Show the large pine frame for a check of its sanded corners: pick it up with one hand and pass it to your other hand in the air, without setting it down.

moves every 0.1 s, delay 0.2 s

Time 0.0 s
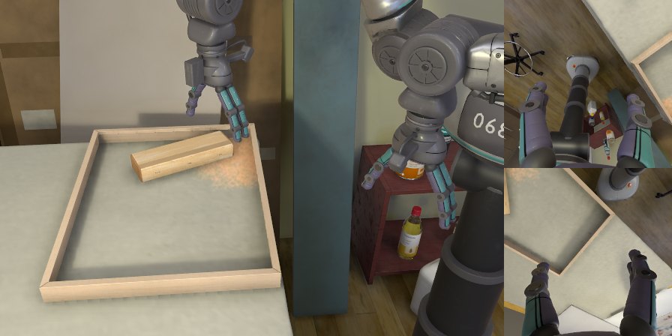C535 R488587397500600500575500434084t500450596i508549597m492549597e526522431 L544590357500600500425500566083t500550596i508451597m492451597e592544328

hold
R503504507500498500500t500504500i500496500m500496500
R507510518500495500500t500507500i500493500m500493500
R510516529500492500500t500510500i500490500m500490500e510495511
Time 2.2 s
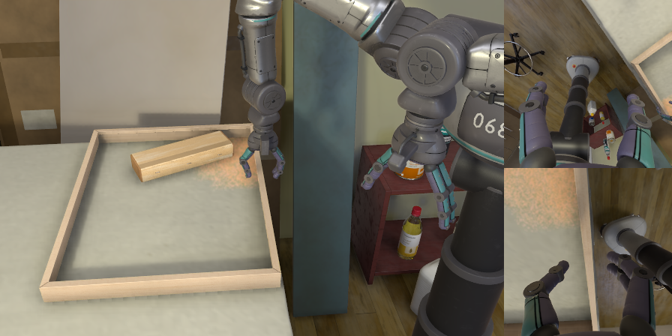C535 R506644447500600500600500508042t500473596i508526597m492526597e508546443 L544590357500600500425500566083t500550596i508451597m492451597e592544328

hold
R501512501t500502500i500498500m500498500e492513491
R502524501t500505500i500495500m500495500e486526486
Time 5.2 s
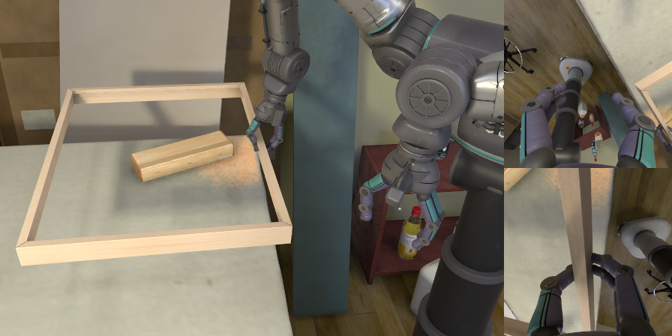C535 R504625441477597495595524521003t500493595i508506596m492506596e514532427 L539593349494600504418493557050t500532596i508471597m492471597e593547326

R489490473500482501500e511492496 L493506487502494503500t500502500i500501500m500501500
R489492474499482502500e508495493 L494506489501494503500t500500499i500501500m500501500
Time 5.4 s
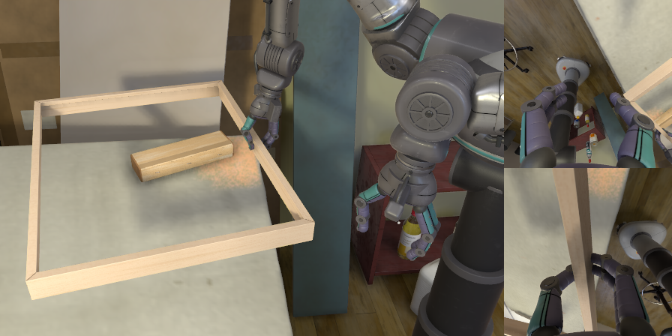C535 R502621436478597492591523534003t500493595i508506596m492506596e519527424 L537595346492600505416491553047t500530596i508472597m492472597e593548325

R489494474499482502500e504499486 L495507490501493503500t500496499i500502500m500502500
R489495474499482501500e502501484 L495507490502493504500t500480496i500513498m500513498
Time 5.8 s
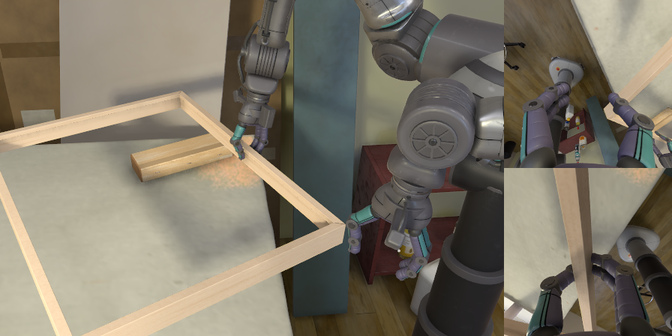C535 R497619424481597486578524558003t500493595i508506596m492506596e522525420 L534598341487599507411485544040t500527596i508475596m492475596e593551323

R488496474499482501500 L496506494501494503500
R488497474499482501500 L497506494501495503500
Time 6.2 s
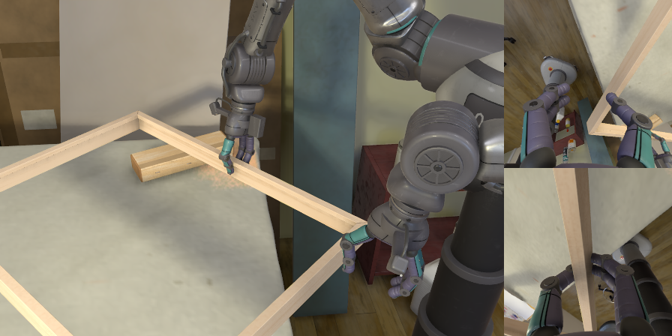C535 R493618412486597482560523577003t500493595i508506596m492506596e523527411 L532601338481598507409480535040t500526596i508474597m492474597e594553321

R489498475498483501500 L498505497501496502500
R490498477498485501500 L499504497501496502500
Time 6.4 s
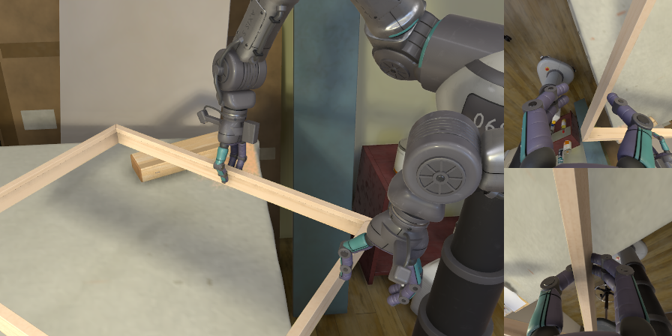C535 R490618407489597480549523584003t500493595i508506596m492506596e523529407 L532602336479597507408478532042t500527596i508474597m492474597e594554321

R492498480498487501500 L499504498500496502500
R494499484498490501500 L500504499500497502500
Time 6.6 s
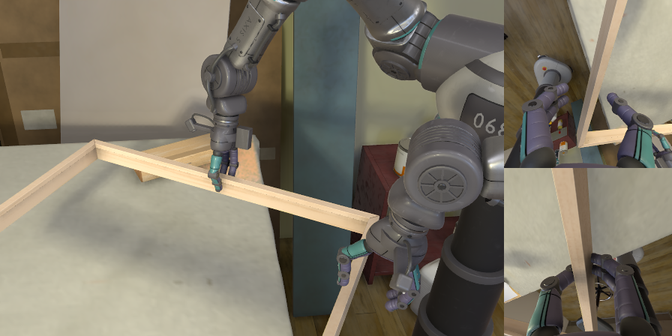C535 R488618401492597478538523590003t500493595i508506596m492506596e523531403 L531603336477597507407476529042t500527596i508474597m492474597e595555320

R497499492499494501500
R499498498498498501500
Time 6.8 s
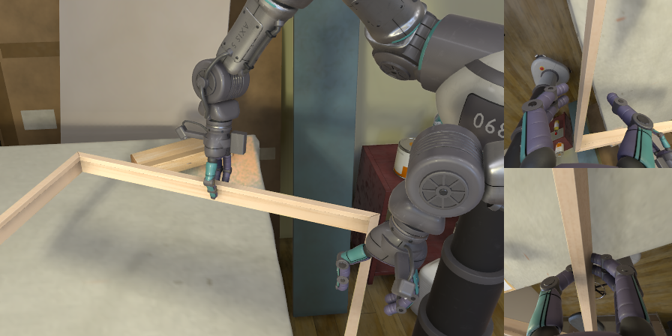C535 R486618397494597478529523593003t500493595i508506596m492506596e523532401 L531604335476597507407475526042t500527596i508474597m492474597e595555320

hold
hold
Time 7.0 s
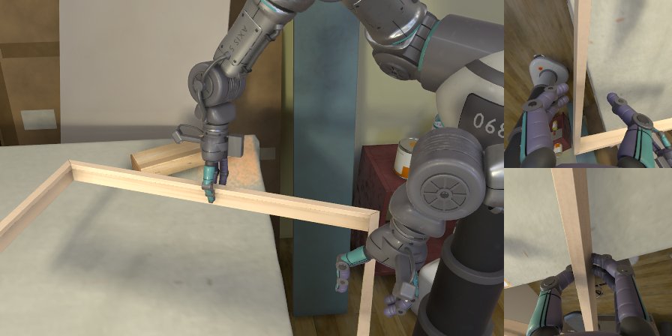C535 R486618396494597478526523594003t500493595i508506596m492506596e523533400 L531605335475597507407474525042t500527596i508474597m492474597e595555320

L502513501499500499500t500498500i500502500m500502500
L504526501498500498500t500495500i500505500m500505500
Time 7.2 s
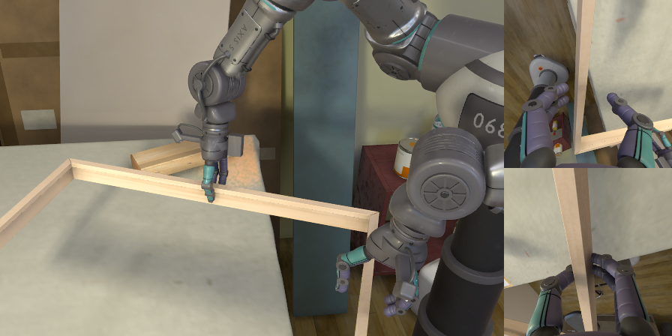C535 R486618396494597477526524594003t500493595i508506596m492506596e523533400 L531605335475597507407474526042t500527596i508474597m492474597e595555320

L504528501498500498500
L503523501t500495500i500505500m500505500
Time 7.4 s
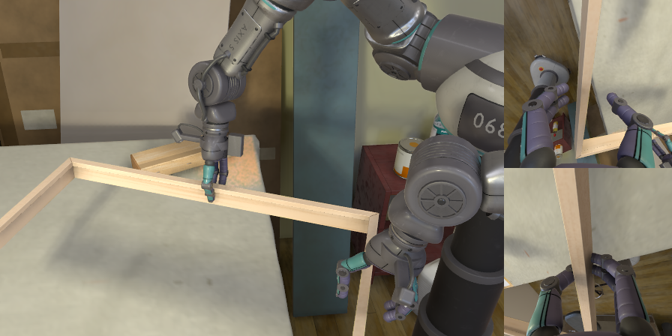C535 R486618396494597477526524594003t500493595i508506596m492506596e523533400 L531609335476597506407475526040t500526596i508474597m492474597e595556320

R500499500498500501500 L502514500499499500500t500495500i500505500m500505500
L501504500t500495500i500505500m500505500
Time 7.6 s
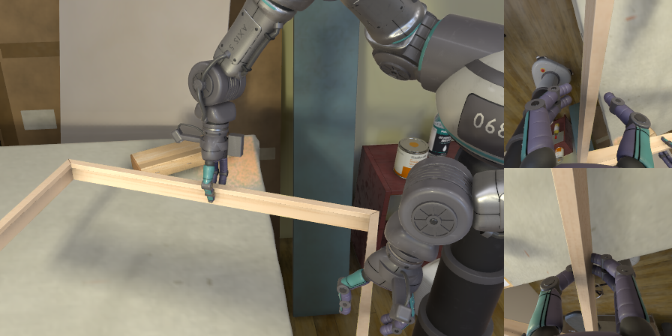C535 R486618396494597477526524594003t500493595i508506596m492506596e523533400 L532615335477597504406477526034t500523596i508478597m492478597e594558320

Lt500495500i500505500m500505500
Lt500495500i500505500m500505500
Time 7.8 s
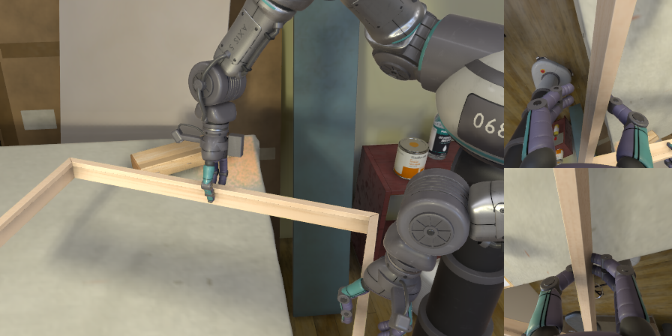C535 R486618396493597476526524593003t500493595i508506596m492506596e523533400 L532617335477597504406477525028t500520596i508480597m492480597e594560319

Lt500495500i500505500m500505500
Lt500495500i500505500m500505500
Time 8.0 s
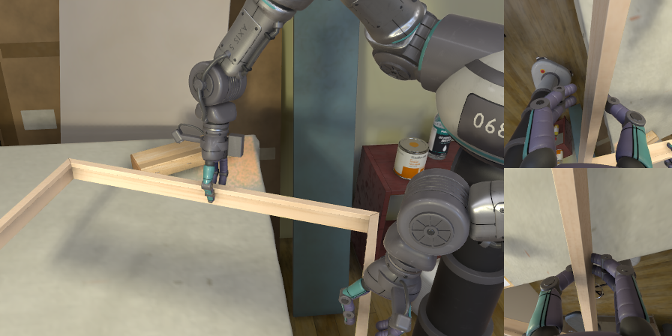C535 R486618396493597476526525593003t500493595i508506596m492506596e523533400 L532617335477597504406477525023t500517596i508483597m492483597e594560319

Lt500495500i500505500m500505500
Lt500495500i500505500m500505500
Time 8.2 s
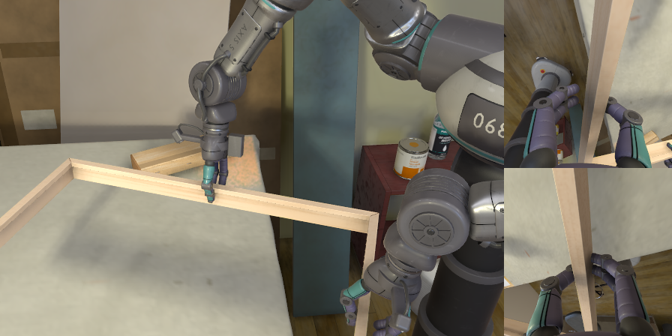C535 R486618396493597476526525593003t500493595i508506596m492506596e523533400 L532617335477597504406477525017t500514596i508486597m492486597e594560319

Lt500501500i500505500m500505500
Lt500501500i500505500m500505500
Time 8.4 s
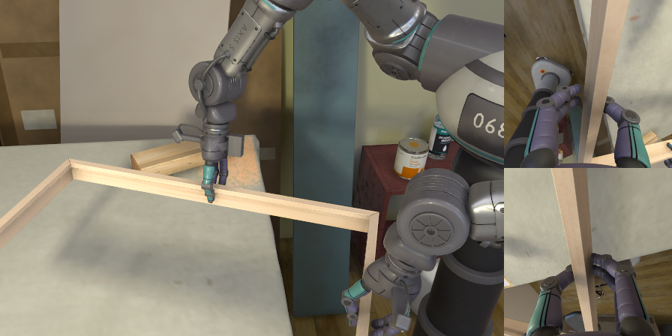C535 R486618396493597476526525593003t500493595i508506596m492506596e523533400 L532617335477597504406477525012t500512596i508489597m492489597e594560319

Li500505500m500505500
Li500505500m500505500
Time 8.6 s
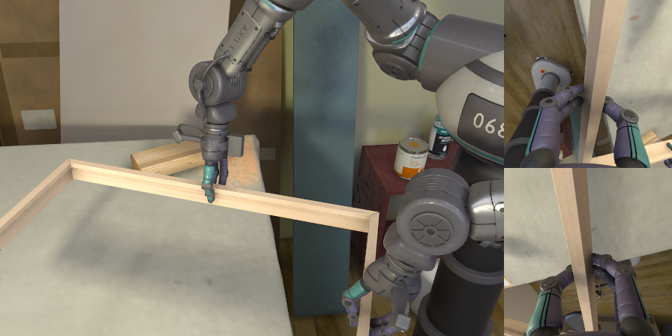C535 R486618396493597476526525593003t500493595i508506596m492506596e523533400 L532617335477597504406477525009t500512596i508491597m492491597e594560319

Li500505500
Lt500491496i500506497m500506497
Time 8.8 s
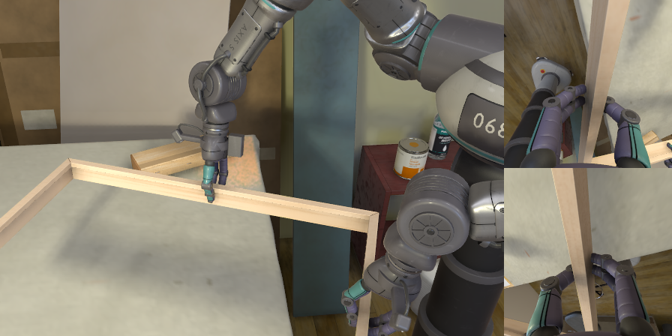C535 R486618396493597476526524593003t500493595i508506596m492506596e523533400 L532617335477597504406477525008t500513596i508494597m492494597e594560319

Lt500477487i500515491m500516491
Lt500468475i500523482m500524482
R501500500500500500500t500525481i500480488m500479487 Lt500469474i500525481m500525481
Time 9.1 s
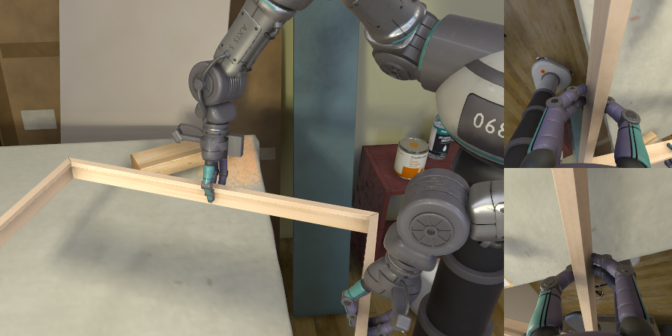C535 R486618396493597476526525593003t500493595i508506596m492506596e523533401 L532617335477597504406477525005t500512596i508495597m492495597e594560319

Rt500510495i500492497m500492497 Lt500470475i500525481m500526481
R500499500t500499500i500500501m500500501 L500499500501500502500
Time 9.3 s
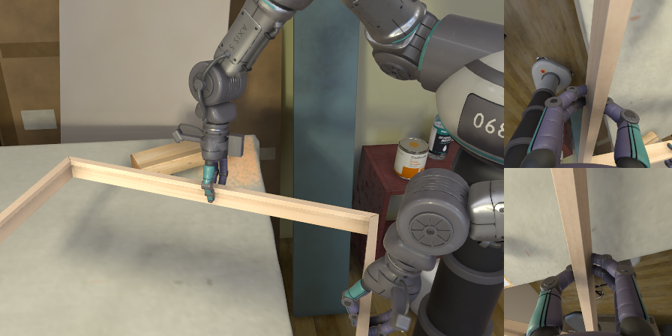C535 R486618396493597476526525593003t500493595i508506596m492506596e523533401 L532617335477597504406477525003t500510595i508496596m492496596e594560319

Ri500501500m500501500 L500499500501500503500
R500499499t500500499i500501500 L501499500501500503500
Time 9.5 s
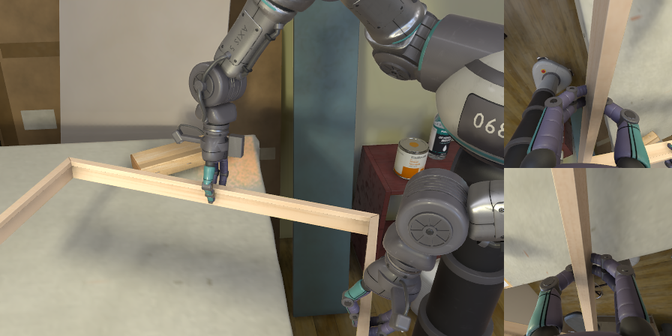C535 R486618396493597477526524594004t500491596i508507596m492507596e523533400 L532617335478597504406477525003t500510595i508496596m492495596e594560320

Rt500501499m500501499 L501499500501500503500
R500499499t500499500i500503500m500503500 L500499501500501503500
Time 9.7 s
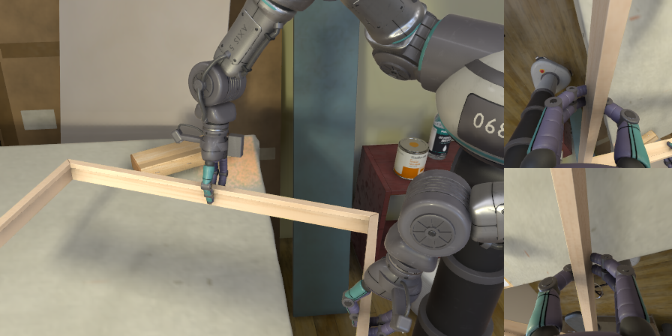C535 R486618396493597477526524594007t500489596i508508596m492508596e523533400 L532617335476597504406476525003t500510595i508495596m492495596e594560319

R500498499t500494500i500508500m500508500 L500499501500501503500
R500496499t500489500i500513500m500513500
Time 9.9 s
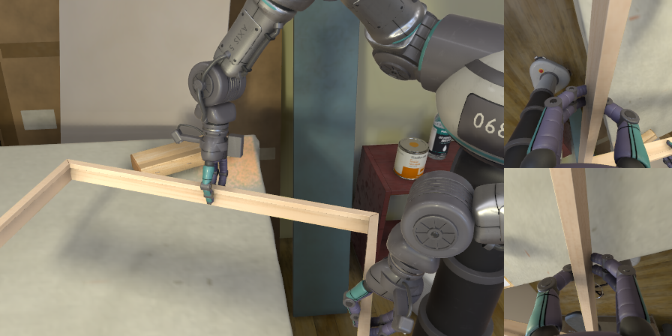C535 R486618395493597477526524594008t500489596i508508596m492508596e523533400 L532617335475597505407475525003t500510595i508495596m492495596e595560319

R500488499t500488500i500513500m500513500
R500479500t500488500i500512500m500512500
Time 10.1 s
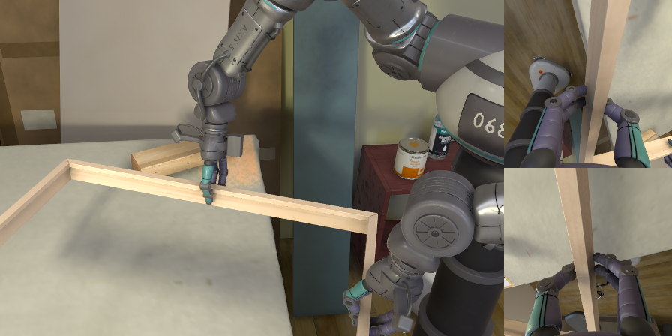C535 R485617395493597476526524593015t500486596i508512596m492512596e523533400 L532617335475597504407474526003t500510595i508495596m492495596e595560319

R502470504t500489500i500511500m500511500
R504464510t500488500i500512500m500512500
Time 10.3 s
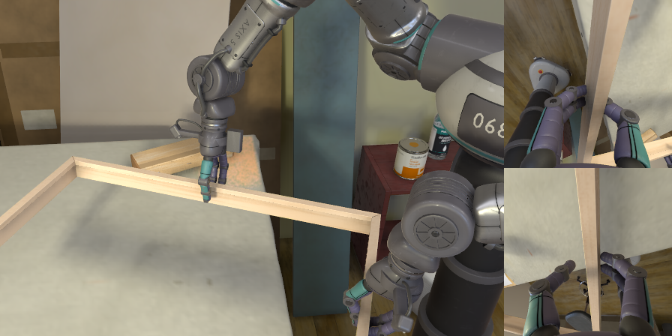C535 R485614395493597476526525593031t500479596i508520596m492521596e524532399 L532617335475597504407474526003t500510595i508495596m492495596e595560319

R506465522t500488500i500512500m500512500
R508470532t500489500i500512500m500512500 L500499500
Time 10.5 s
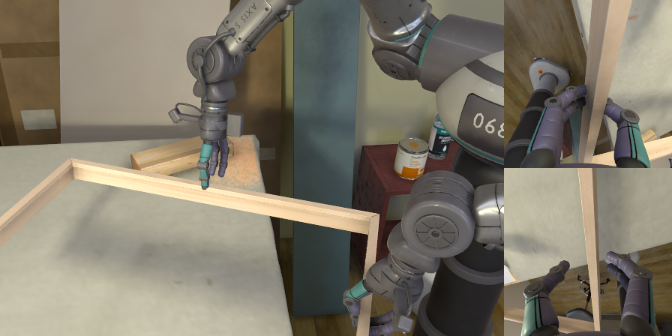C535 R486607396493597476526525593043t500472596i508527596m492527596e528529399 L532617335475597504407475526003t500510595i508495596m492495596e595560319

R510479535t500492500
R509487531
